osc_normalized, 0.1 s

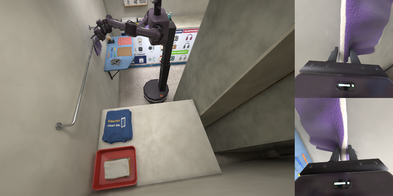R 742 -95 578, 88 0 -47, 47 0 88, 27. L 743 89 577, 88 0 -47, -47 0 -88, 37. Base. Camera 298 1266 1212, -5 -52 -85, -99 12 -2

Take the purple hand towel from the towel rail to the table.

[0.005, 0.000, -0.001, 0.000, 0.000, 0.000, 0.52, 0.002, -0.002, -0.001, 0.000, 0.000, 0.000, 0.36, 0.000, 0.000, 0.000]
